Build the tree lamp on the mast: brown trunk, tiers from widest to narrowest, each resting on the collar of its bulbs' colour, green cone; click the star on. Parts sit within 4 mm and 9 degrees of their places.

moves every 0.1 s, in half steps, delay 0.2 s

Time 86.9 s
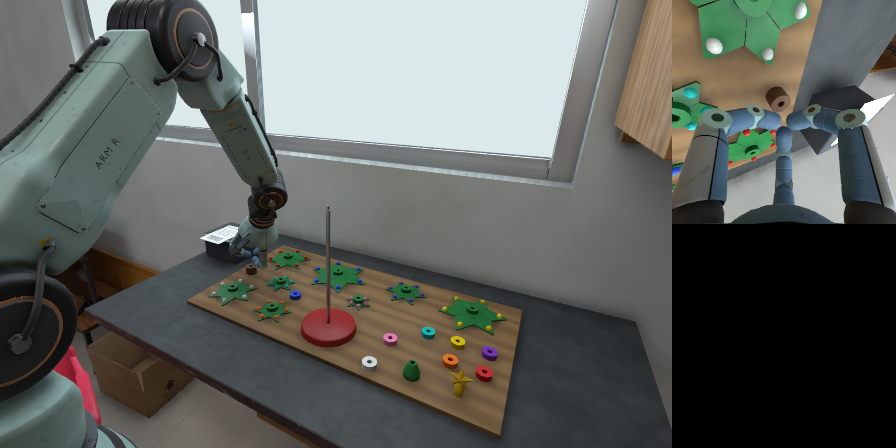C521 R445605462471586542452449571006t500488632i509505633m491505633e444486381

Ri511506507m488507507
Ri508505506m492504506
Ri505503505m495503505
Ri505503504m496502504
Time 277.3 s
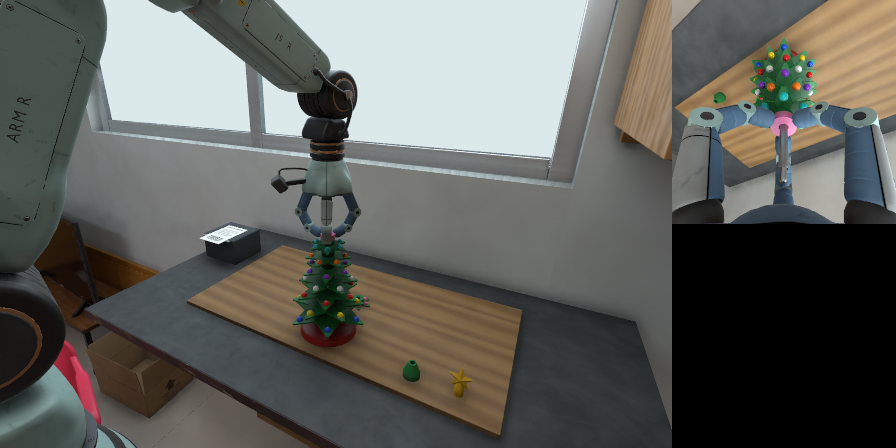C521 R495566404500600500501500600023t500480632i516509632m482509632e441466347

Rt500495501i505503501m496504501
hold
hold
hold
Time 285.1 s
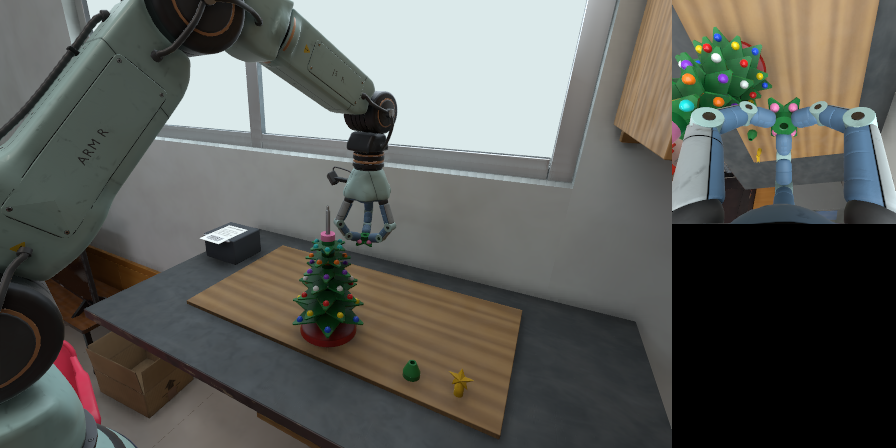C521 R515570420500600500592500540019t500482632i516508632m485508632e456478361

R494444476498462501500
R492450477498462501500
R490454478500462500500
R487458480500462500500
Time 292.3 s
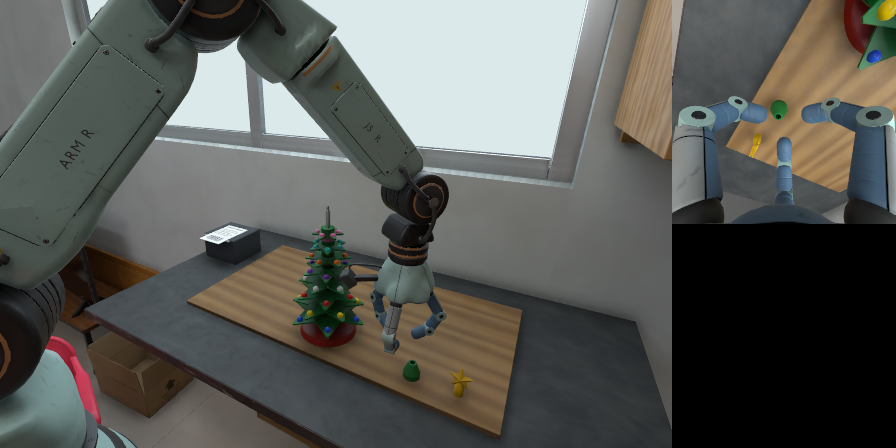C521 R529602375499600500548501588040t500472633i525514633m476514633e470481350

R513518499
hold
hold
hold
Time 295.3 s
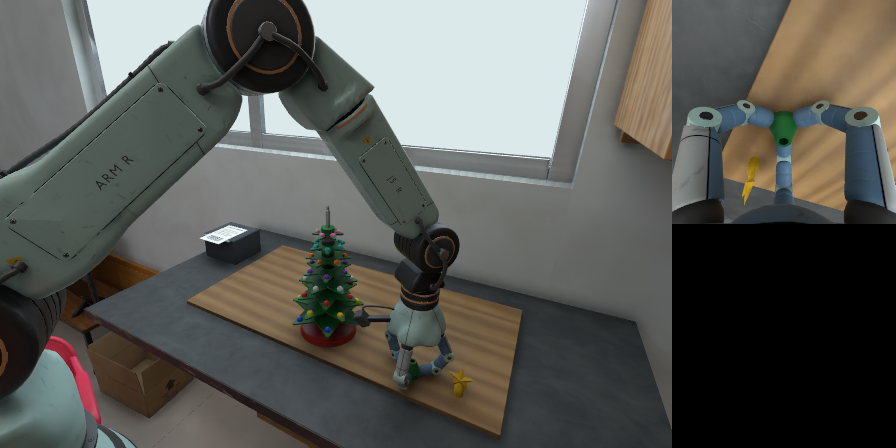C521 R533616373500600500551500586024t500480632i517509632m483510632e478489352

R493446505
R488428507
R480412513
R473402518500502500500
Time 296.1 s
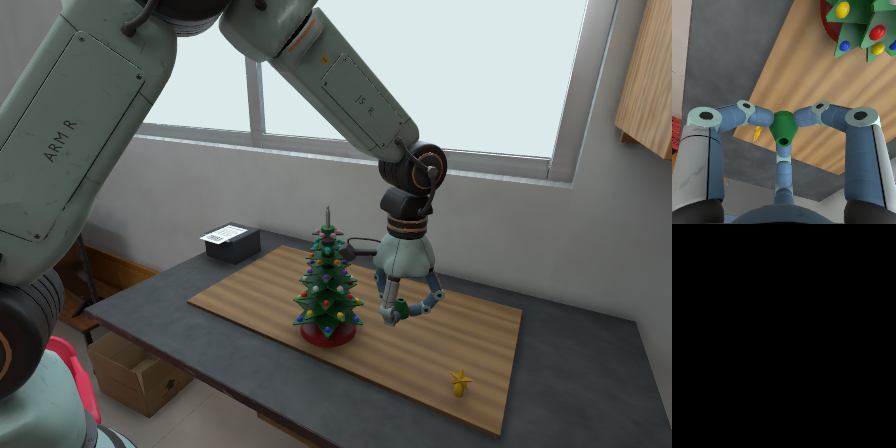C521 R526586378501600500552499586024t500480632i517509632m483510632e463475347

R453410533
R452414534
R451414537
R448418540
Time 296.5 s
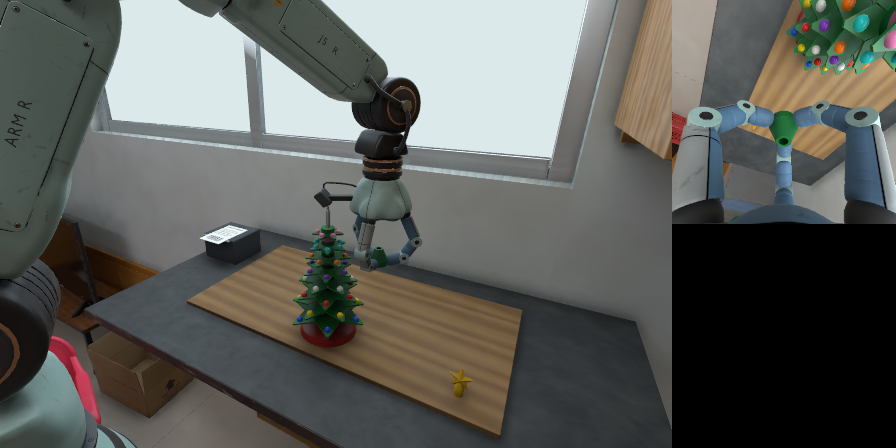C521 R514564386501600501552499585024t500480632i517509632m483510632e447466343

R445426548
R444440553
R451462552499498503500
R463484545
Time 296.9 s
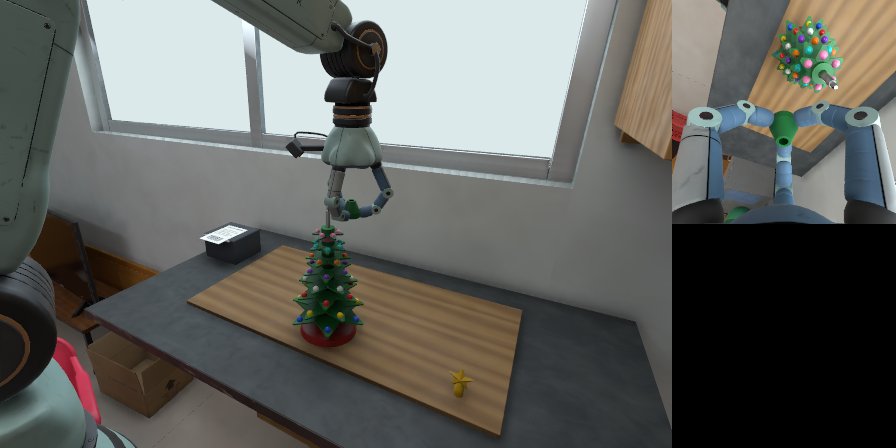C521 R503548396501600500552499585024t500480632i517509632m483510632e438463341

R472500536
R479506527500498500500
R489506516
Ri492498496m509496495
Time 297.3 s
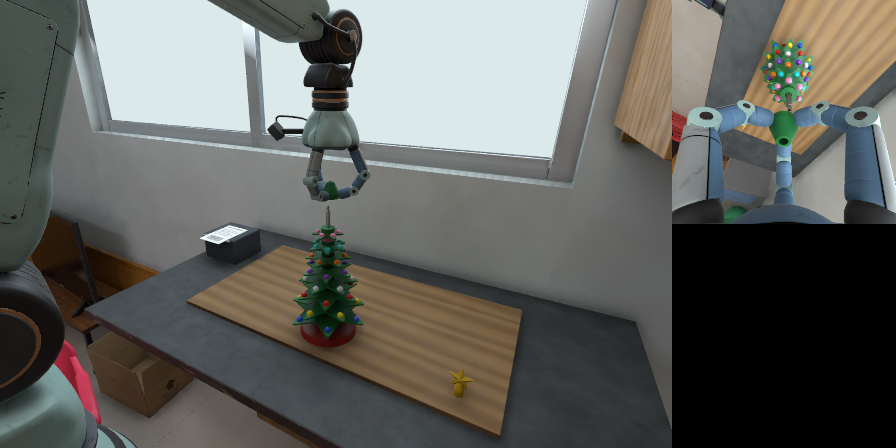C521 R496546403500600500551500586024t500480632i517509632m483510632e437463342

R500500500501500502500
hold
hold
R500504500
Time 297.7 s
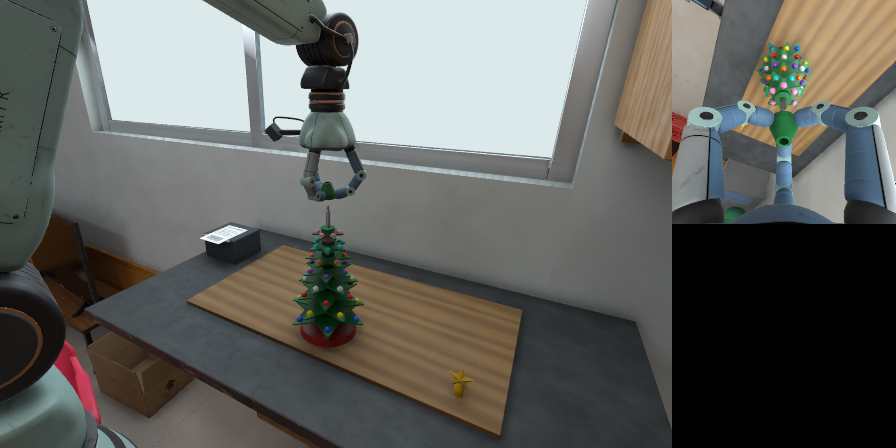C521 R495547405500600500551500586024t500480631i517510632m483510632e438463343

R501510497
R501512497
R499510498
R500508500
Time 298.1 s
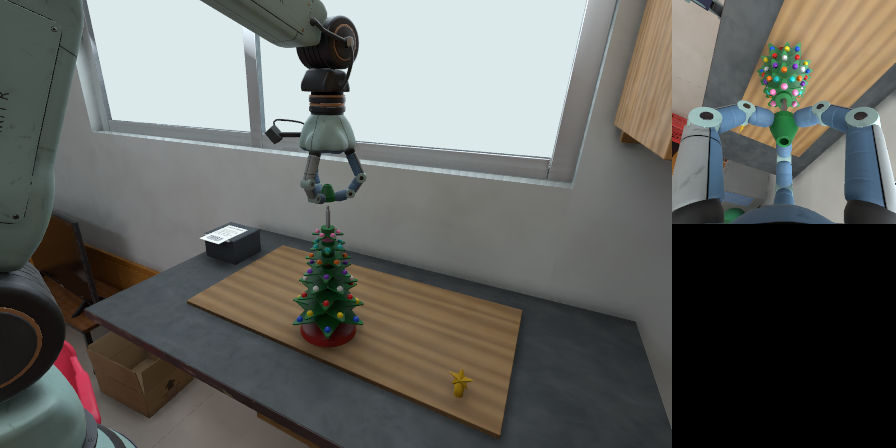C521 R495548404500600500551500586024t500480631i517510632m483510632e438464343

R500510500
R500510500
R500510500
R500510500
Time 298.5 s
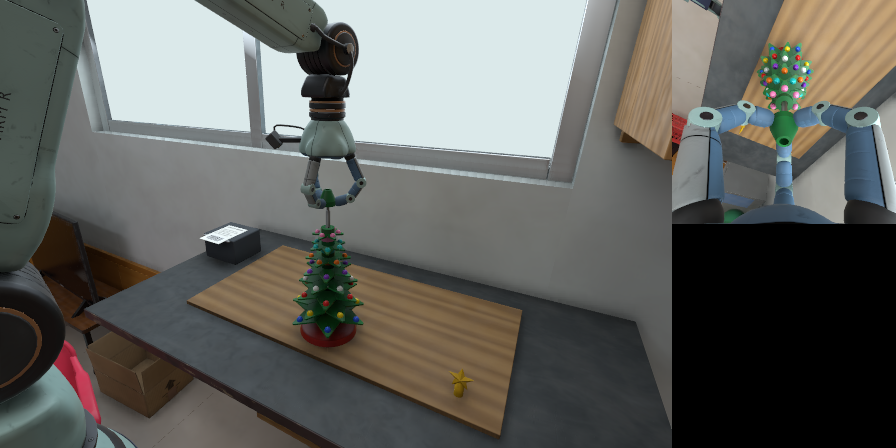C521 R495550404500600500551500586024t500480631i517510632m483510632e438464344

R500510500
R500510500
R500508500
R500506500
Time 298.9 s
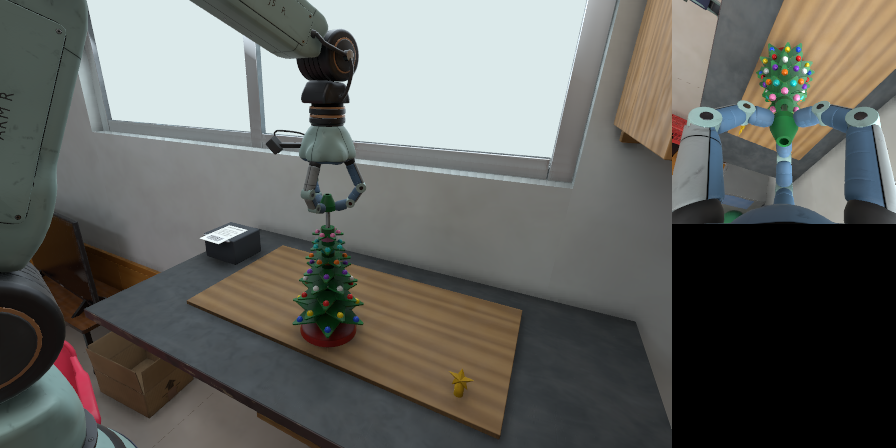C521 R495553404500600500551500586024t500480631i517510632m483510632e438464344

hold
hold
hold
R498518501
R498536501
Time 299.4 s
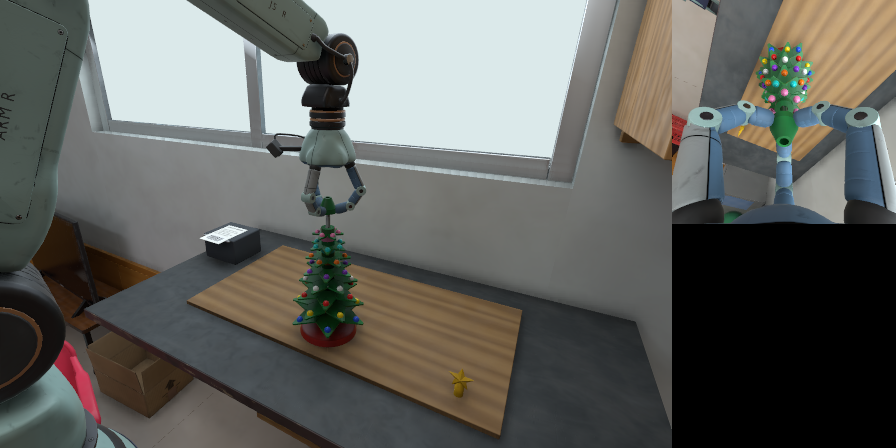C521 R495553404500600500551500586024t500480631i517510632m483510632e439464344

R500536500
R500524500
hold
R500502500
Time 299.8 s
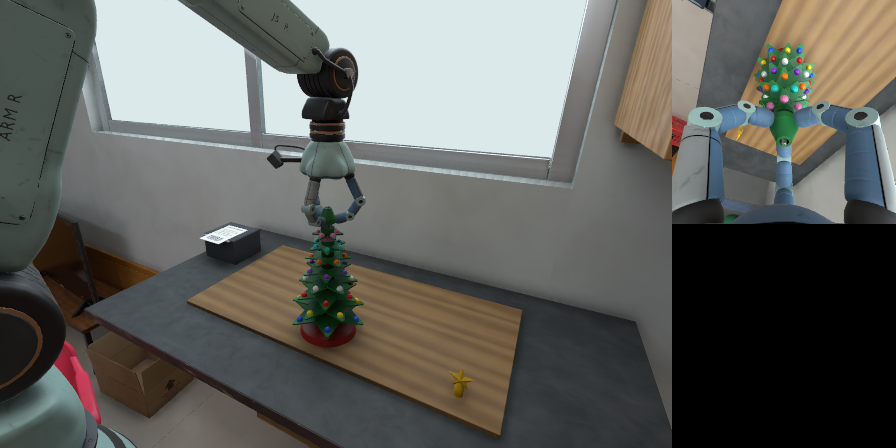C521 R495560404500600500551500586024t500480631i517510632m483510632e440465346

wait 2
Rt500502499i496499498m505498498
Rt500501500i499500500m501500500
Rt500498500i502501500m498501500
Rt500496500i504502500m496502500
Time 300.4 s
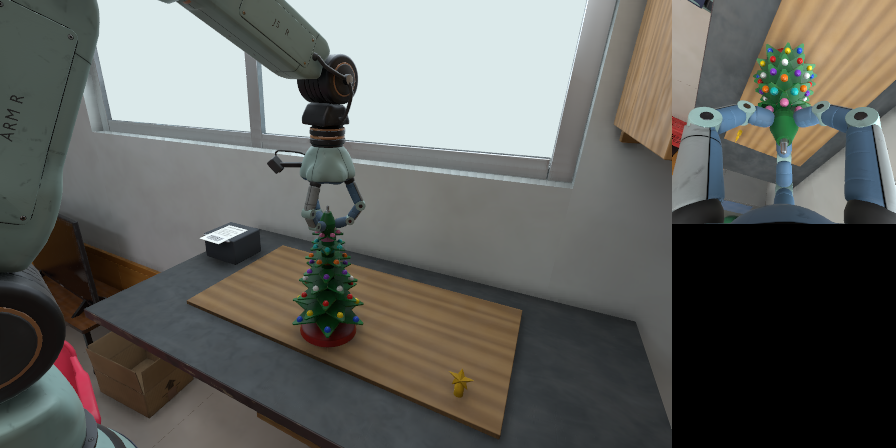C521 R495560404500600500551500586024t500480632i517510632m483510632e440465346

Rt500492501i506504500m494503500
Rt500494500i506503500m494503500
Rt500496500i504502500m497502500
Rt500499500
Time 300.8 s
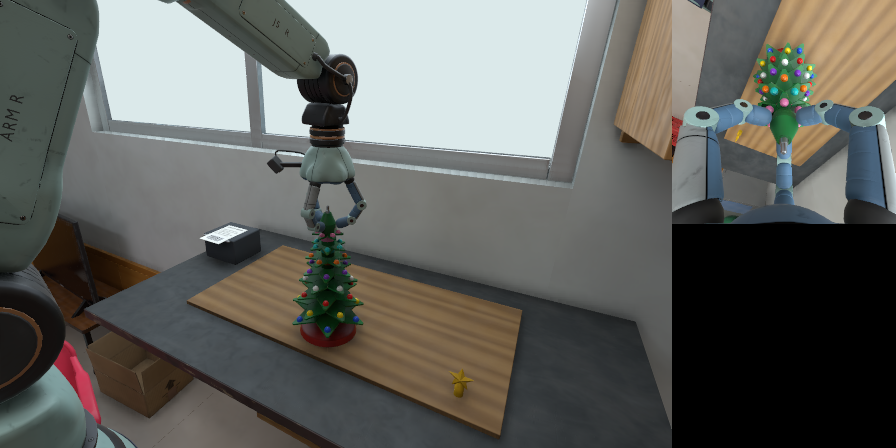C521 R495560404500600500551500586035t500474632i522513632m478513633e440465346

hold
hold
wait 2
R494492492t500502499i498499499m502499499
R489480481t500505499i495498498m505497498
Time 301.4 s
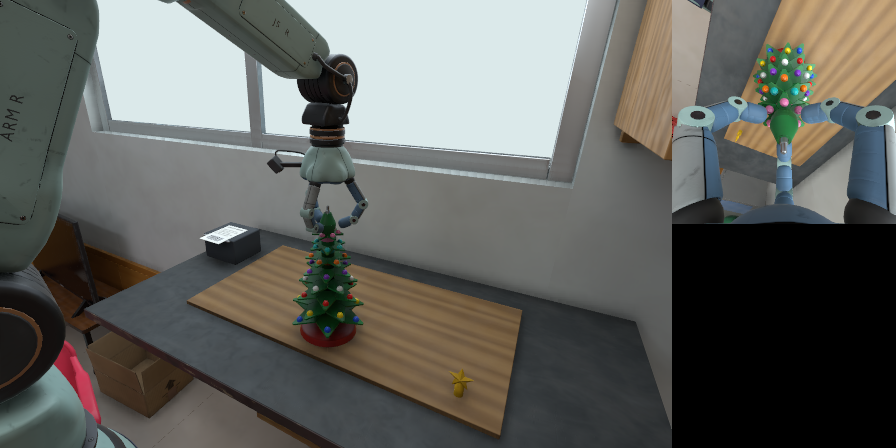C521 R495560404500600500551500586040t500472632i524514632m476514633e440465346

R483466466t500502500i499499500m502499500
R478456450t500503499i496498499m504497498
R484450433t500498501i501501502m498501501
R494450422
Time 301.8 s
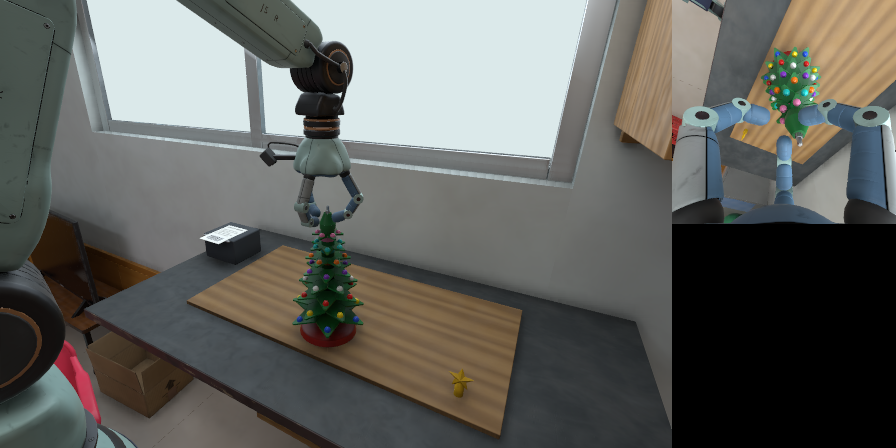C521 R492554398500600500551500586033t500475632i522512631m479512632e434462339

R512464423
R528486429
R550510435i501500500
R567530438
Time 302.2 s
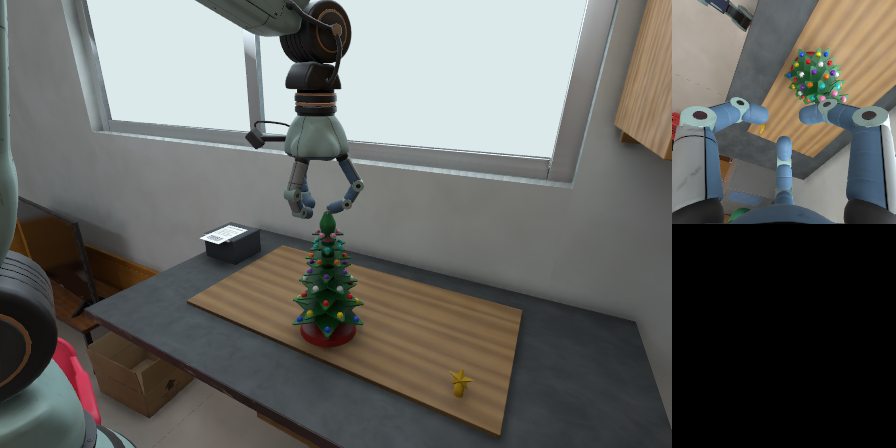C521 R494546381500600500551500586036t500474632i522513633m477513632e427459331

R575546448
R578558458
R577566467
R577572475
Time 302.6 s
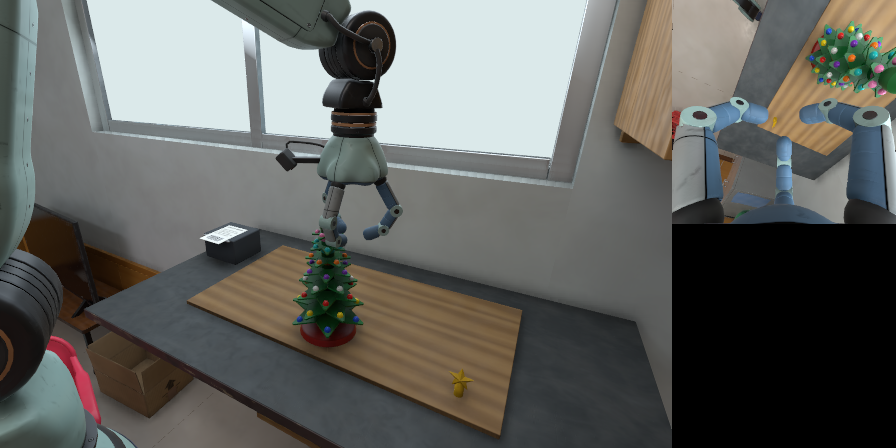C521 R509555369499600500551500586037t500473633i523513633m477513632e436461335

R575576483
R572580486
R572582490
R569582494
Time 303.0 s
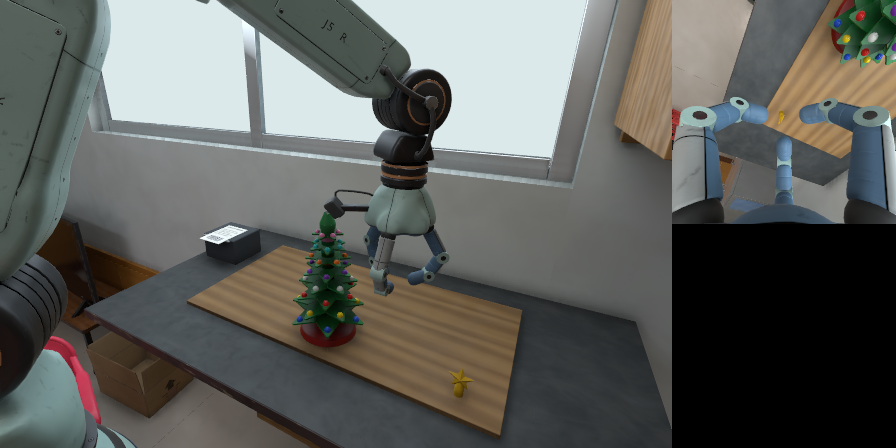C521 R525571364499600500551501586037t500473633i523513633m477513632e453468339

R568584497
R568584501502500499500
R563576503
R552566504
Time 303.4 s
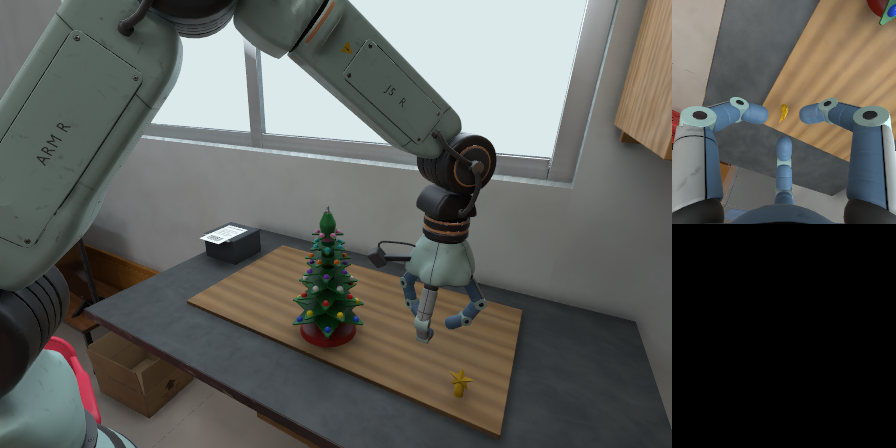C521 R540589363499600500551501586037t500473633i523513633m477513632e471479343

R538550503
R528536503
R514518503
hold
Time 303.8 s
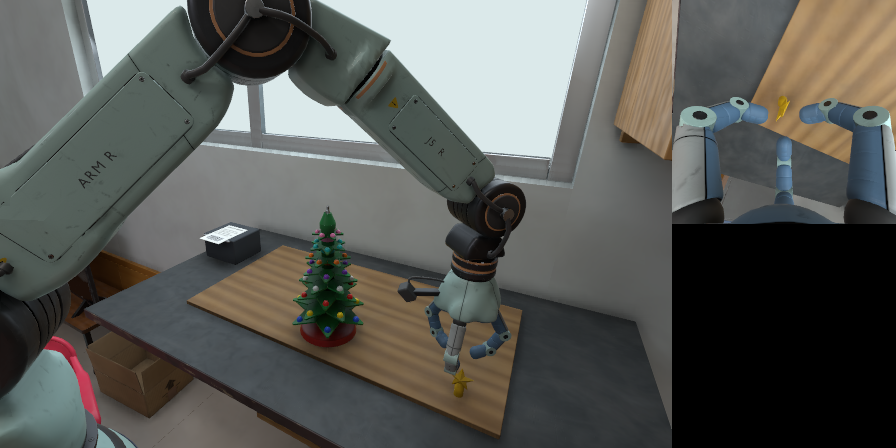C521 R549600364499600500551500586037t500473633i523513633m477513632e480488344

hold
hold
R504504498
R505512496
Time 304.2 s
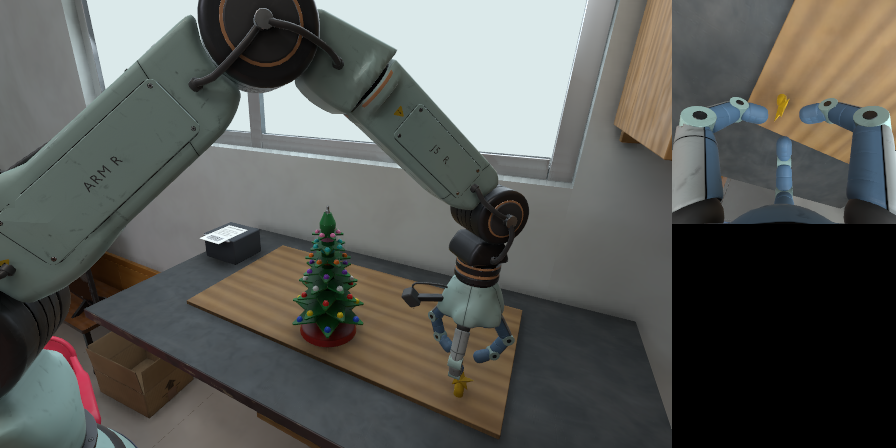C521 R550601364500600500551500586037t500473633i523513633m477513632e481489345

R505522496
R502530499
R500538500
R500544500
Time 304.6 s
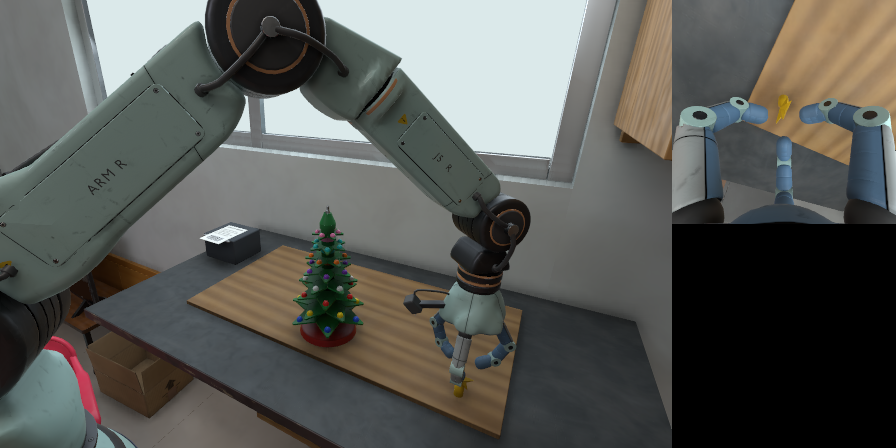C521 R550605363500600500551500586037t500473633i523513633m477513632e483491345

R500546500
R500542500
R500530500
R500518500
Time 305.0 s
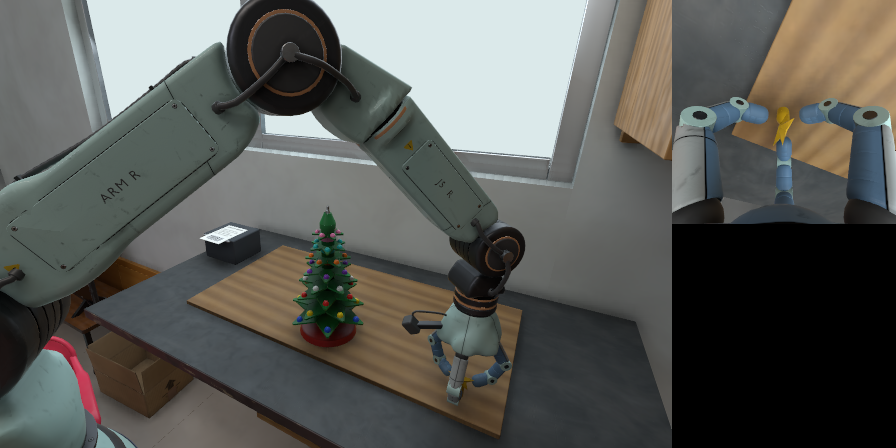C521 R550614363499600500551500586037t500473633i523513633m477513632e487496346

R500508500
hold
hold
hold
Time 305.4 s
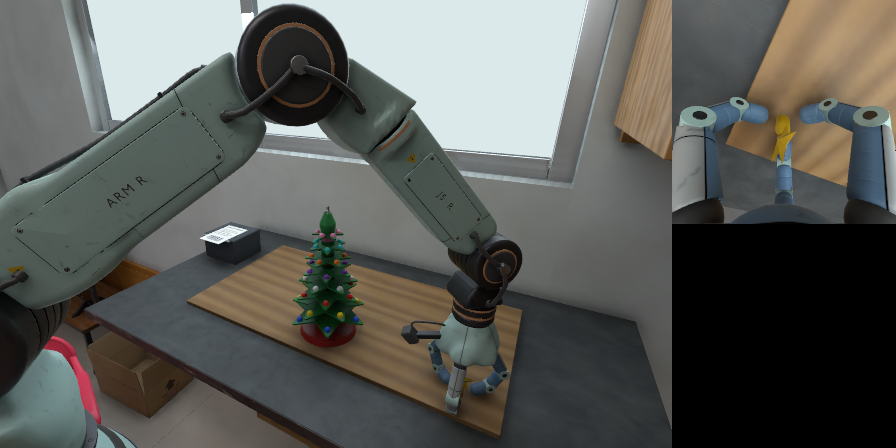C521 R550617363500600500551500586037t500473633i523513633m477513632e487497346

Rt500505500i495497500m504498500
hold
Rt500505500m504498500
Rt500503500i495497500m504498500
Rt500503500i495497500m504498500
Rt500503500m504497500
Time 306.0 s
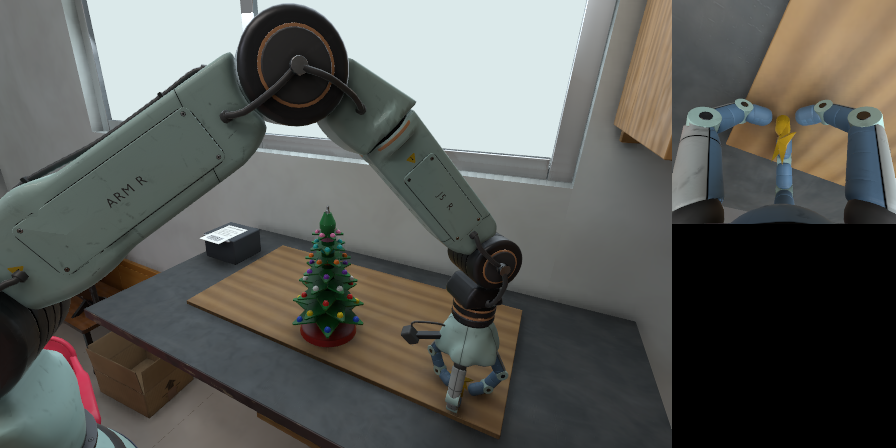C521 R550617363500600500551500586027t500478633i518511633m481511632e487497346

Rt500504500i495497500m504497500
Rt500504500i495497500m504497500
Rt500504500i495497500m504498500
Rt500504500i495497500m504498500
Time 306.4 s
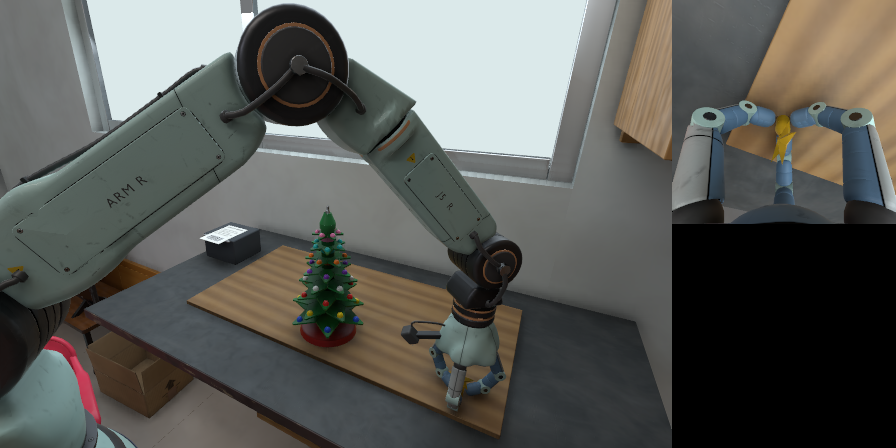C521 R550617363500600500551500586017t500482633i513507633m485508632e487497346

Rt500499500i500500499m504498500
Rt500506495i490495492m508495493
Rt500513490i482490483m516491485
Rm516491485
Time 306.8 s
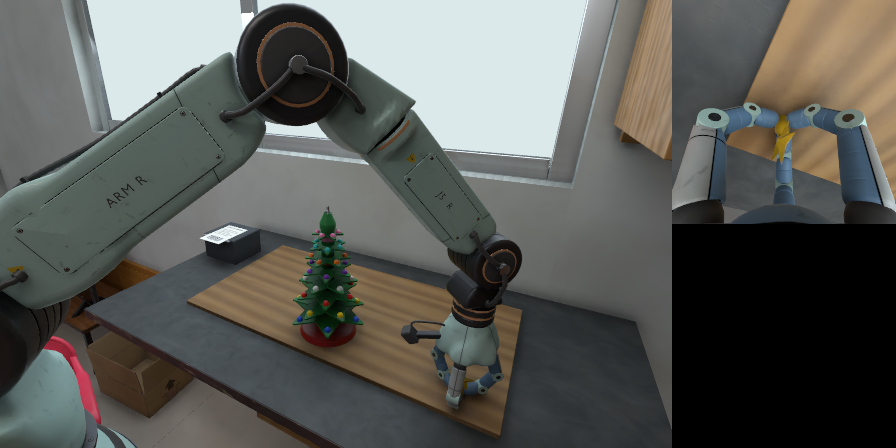C521 R550617363500600500551500586012t500484633i511506634m488507633e487497346

Ri483490486m515491488
hold
hold
R500496500
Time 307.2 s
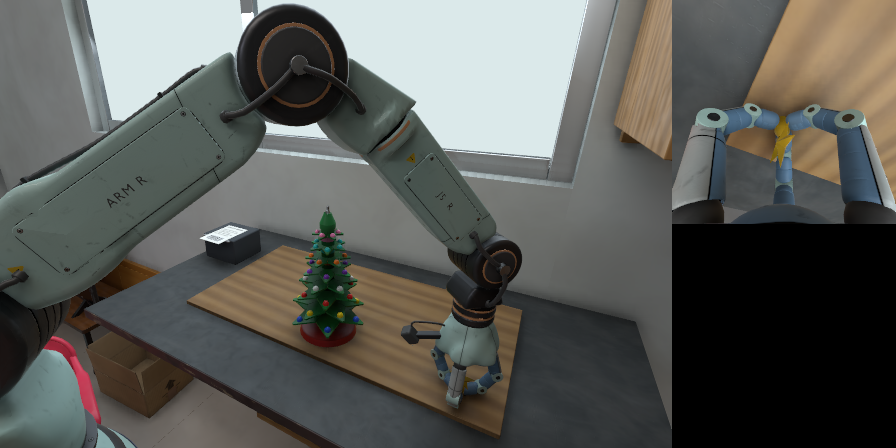C521 R550617363500600500551500586009t500486631i510506632m489506631e487497346

R500492500
R498480501
R495464504
R487444510
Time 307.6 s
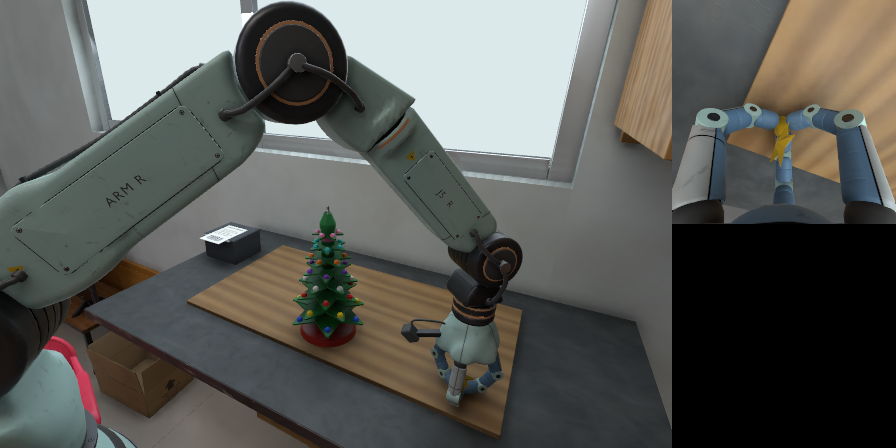C521 R550615363500600500551500586009t500486631i509506632m489506632e487496346

R477430517
R465418524
R455412533
R447412538i483489485m517491486
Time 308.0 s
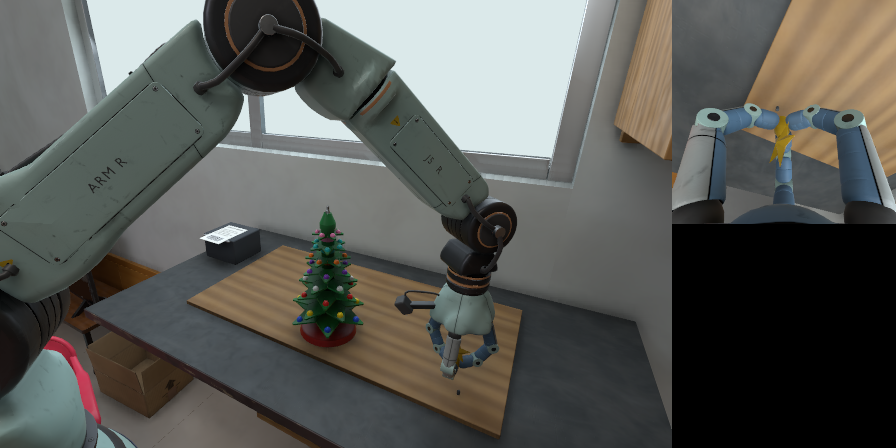C521 R546600367500600500551500586009t500486631i509506632m489506632e478487346

R443414540t500514490i481488482m519490483
R442418543498500501500t500516489i479487479m521489481
R440422543t500517488i478487478m521488480
R437424547
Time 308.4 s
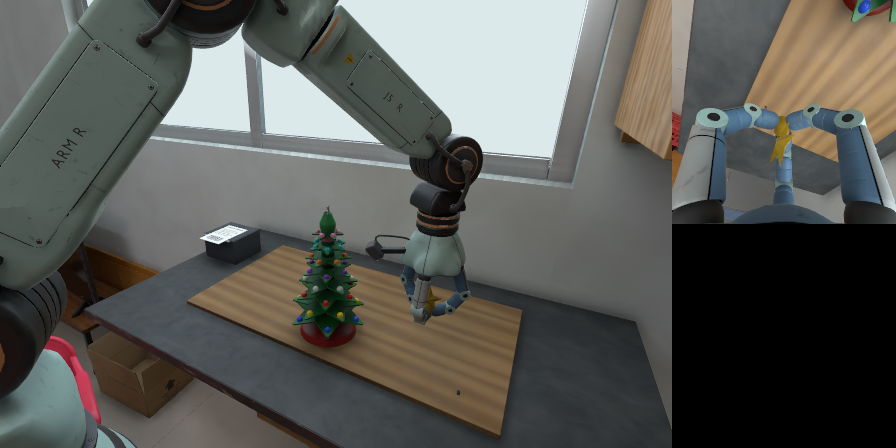C521 R535584374500600500551500586009t500486631i510505632m489506631e467478346

R437424545i478486478
R436424548
R436428548
R433428551
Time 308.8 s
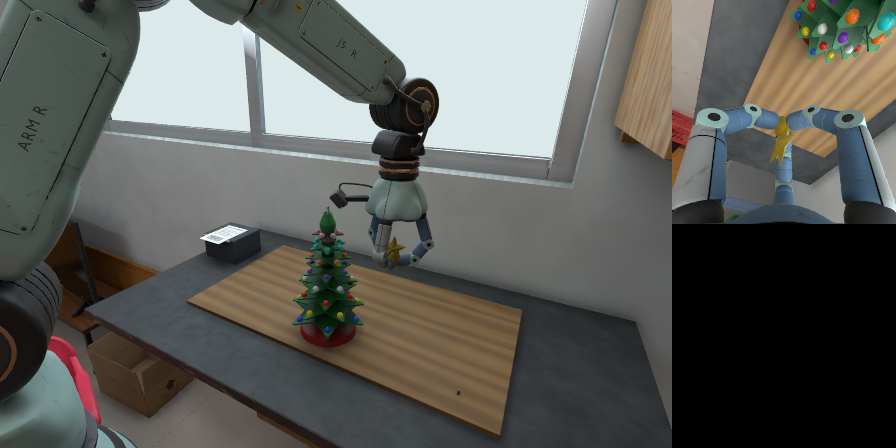C521 R520565386500600500551500586009t500486632i510506632m489506631e451468345

R432432549
R429438553
R432448554
R447468545500498500500
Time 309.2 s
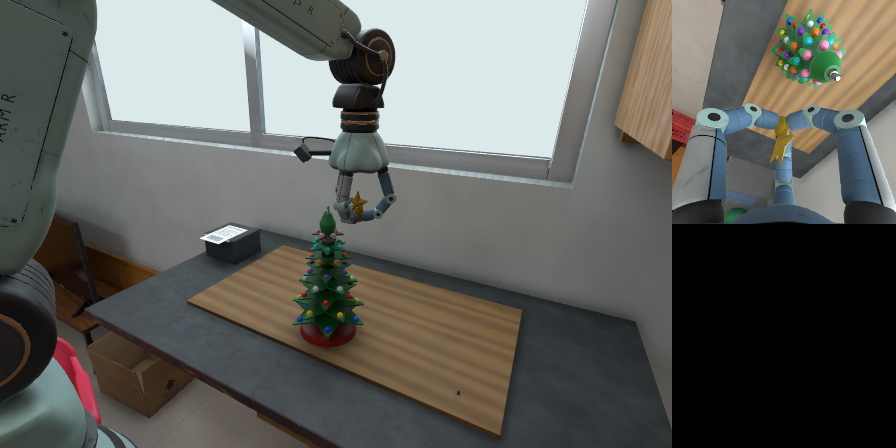C521 R505550397500600500551500586009t500486632i510506632m489506631e441464343

R465490530
R480502520t500515489i480487480m520489481
R490504511t500511493i484489486m516491487
R496504506501500502500
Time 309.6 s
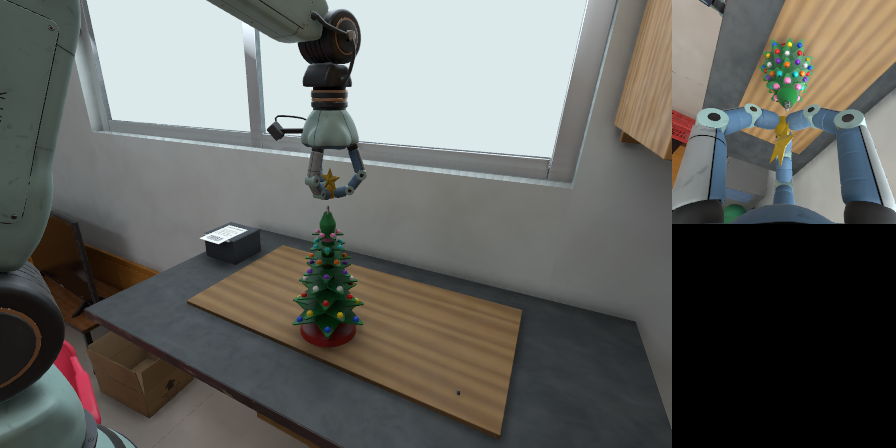C521 R496546404501600499550500587009t500486632i510506632m489506631e437463343

hold
hold
hold
R500502500
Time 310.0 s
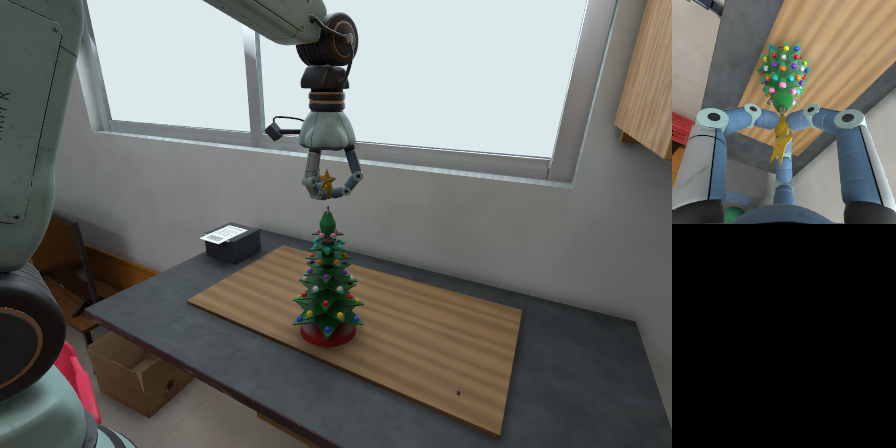C521 R495547405500600500550500587009t500486632i510505632m489506632e438464343

R502506499
R504510498498500501500
R502510499
R500510500
R500510500
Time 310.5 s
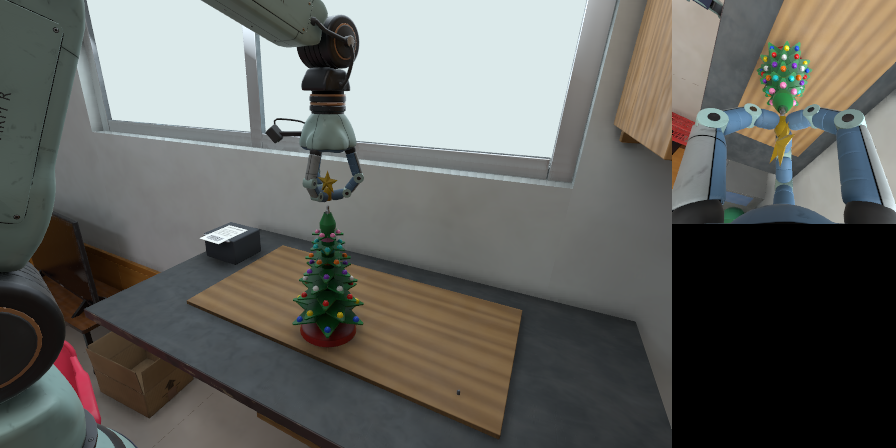C521 R496548405500600499550501586009t500486632i510505632m489506632e438464344

R500510500
R500508500
R500508500
R500510500
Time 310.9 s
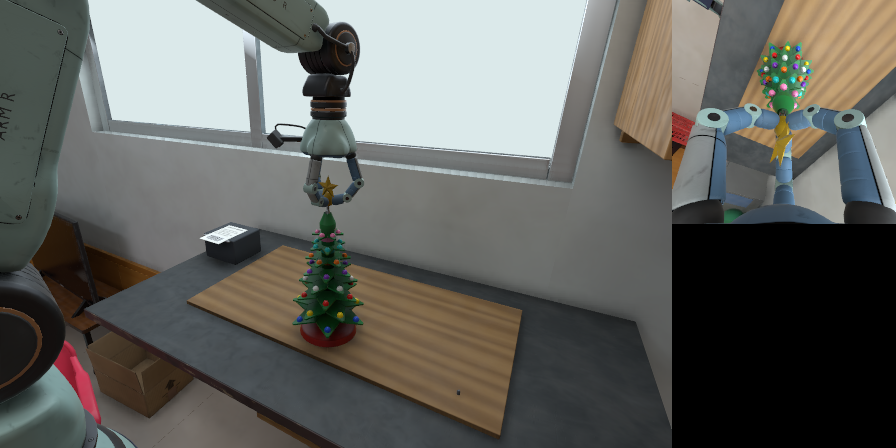C521 R496550405499600499550501586009t500486632i510505632m489506632e439464345

R500508500
hold
hold
R500506500
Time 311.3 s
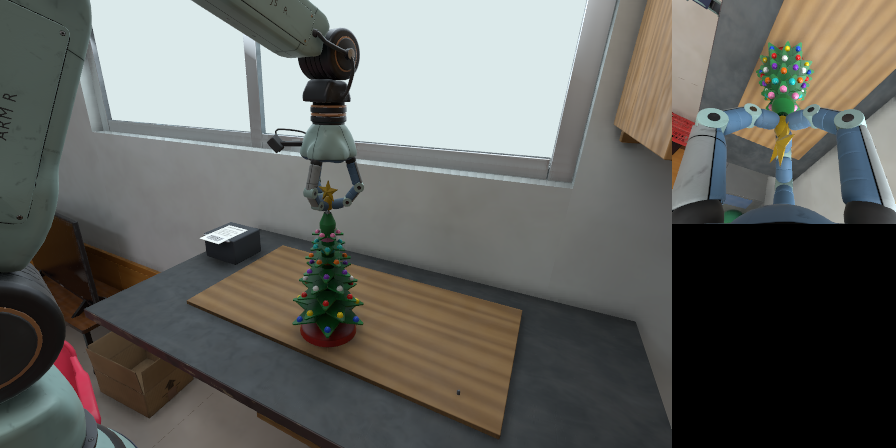C521 R496552405500600499550501586009t500486632i510505632m489506632e439464345

R500510500
R500510500
R500514500t500513491i482488483m518490484
R500514500t500515490i480487481m520489482
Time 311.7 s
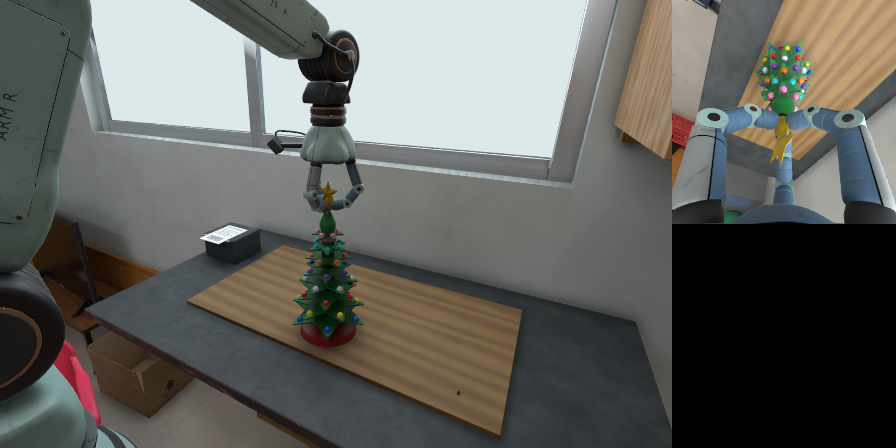C521 R496552405500600499550501586009t500486631i510505632m489506631e439464345

Rt500516489i478486479m522488480
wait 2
R500506500
R500500500
R502496499
R502494499
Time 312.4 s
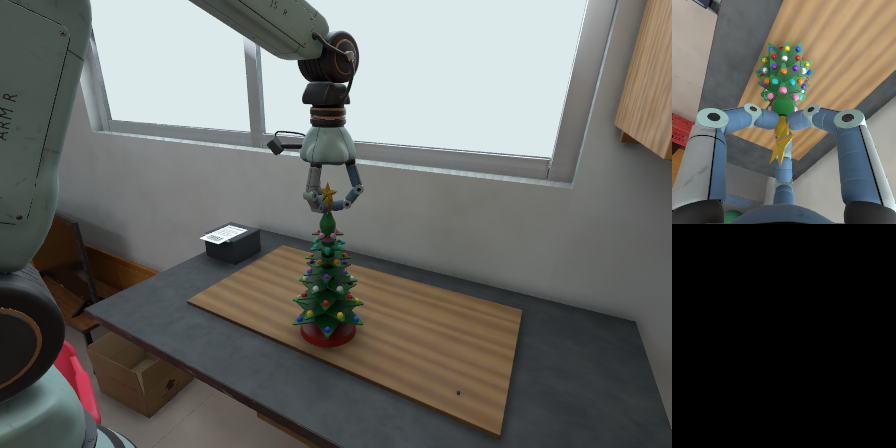C521 R496552405500600499550501586009t500486632i510505632m489506631e439464345

Rt500515489i480487480m520489481
Rt500517487i478486477m522488478
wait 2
R499498498t500509494i488492490m512493490
R499502498t500499500i499500500m501500500
R500502500t500498500i502501500m498501500
Rt500496500i504502500m496502500
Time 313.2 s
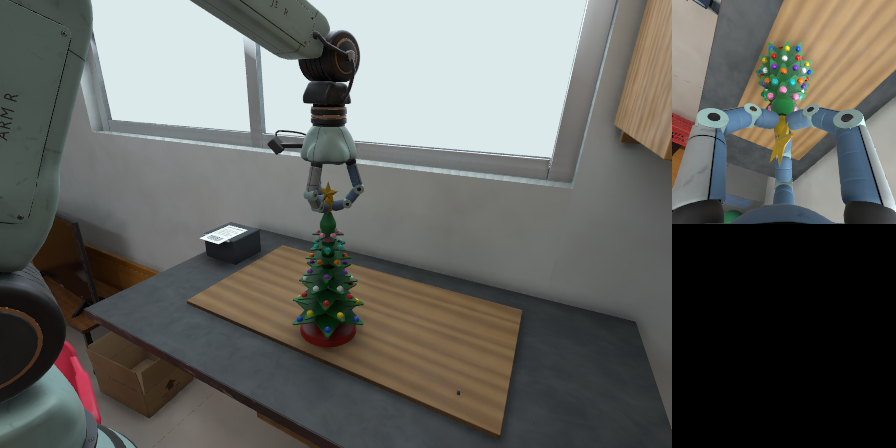C521 R496552405500600499550501586009t500485632i510505633m489506632e439464345

Rt500489501i511507499m491505500
Rt500480503i523514503m480512504
Rt500481508i522513508m480512509
R500498500t500492505i502501499m498501499
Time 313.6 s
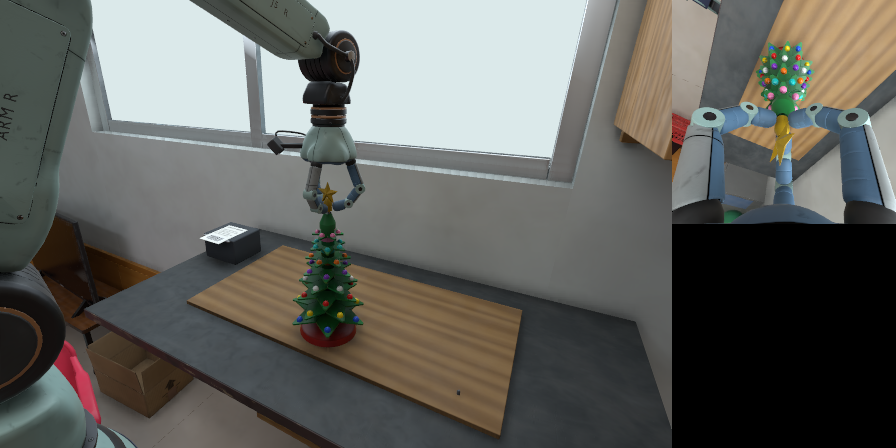C521 R496553405500600499550501586024t500478633i516509633m484509632e439464345

R500486500t500499500i503502502m495503502
R500470500t500494506i511507509m488507509
R500446500t500479508i524514511m475515511
R499422498t500478508
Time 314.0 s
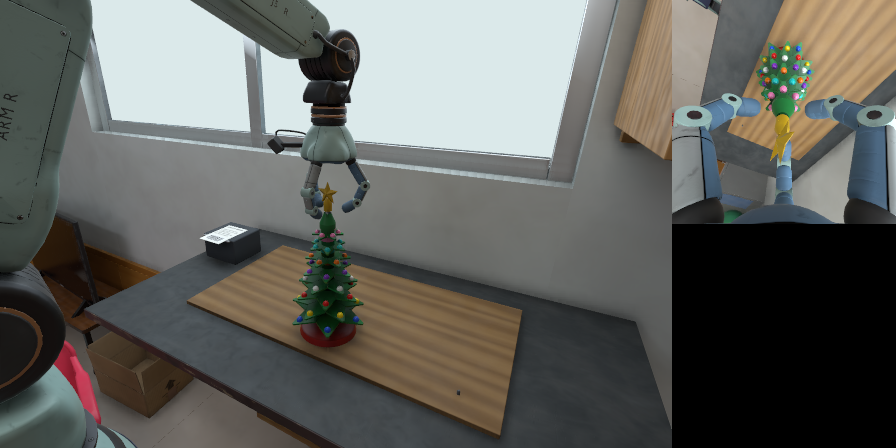C521 R496550405500600499550501586051t500465638i528516637m472516637e439464344

R492412491
R480416480
R464428463t500497500i502501500
R451440447
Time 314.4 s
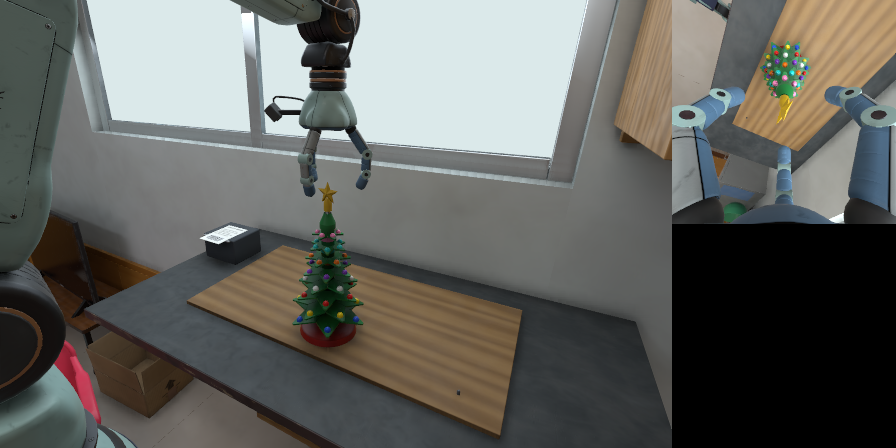C521 R495534403500600499550501587100t500443647i550529647m449530647e434462340

R440454432t500498500
R433470427
R435482430
R442486438
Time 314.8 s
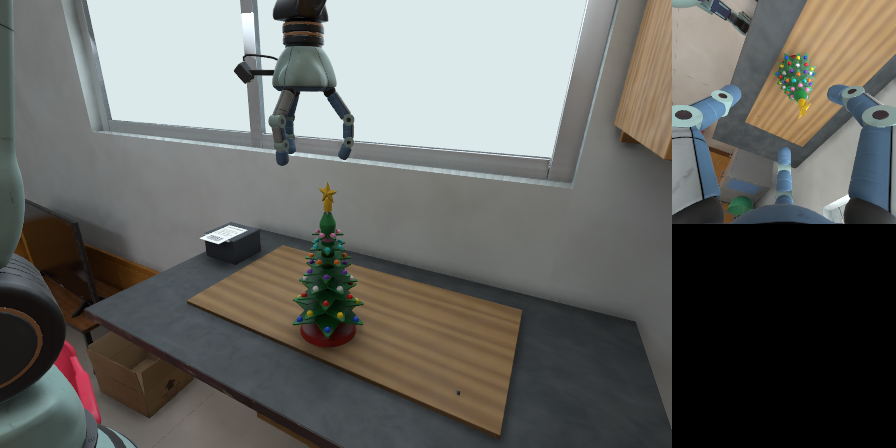C521 R484522391500600499550500587103t500441647i551530647m449530647e422458327

R459492455
R471498469
R487502484
hold
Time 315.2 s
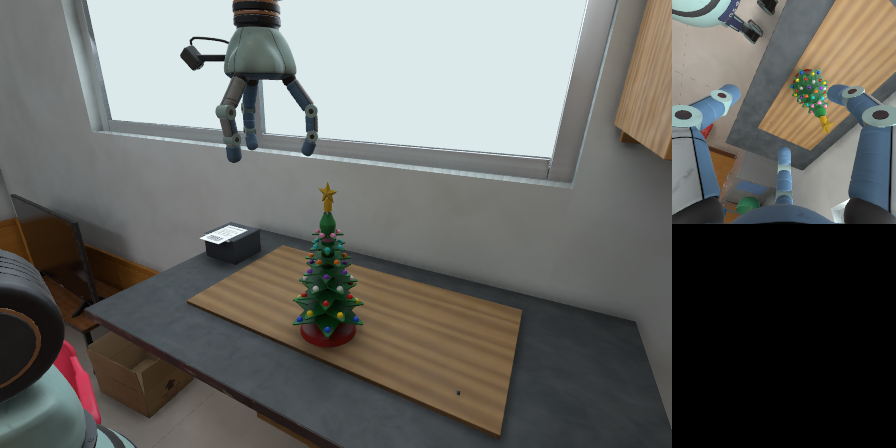C521 R472520379500600500550500587103t500440647i551530647m449530647e412458317

hold
hold
hold
hold
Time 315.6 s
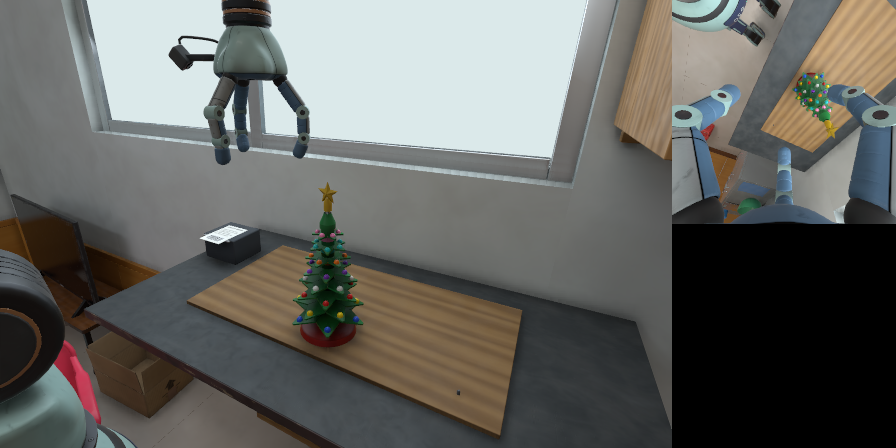C521 R471520378500600499550501587103t500440647i551530647m449530647e411458316

hold
hold
hold
hold
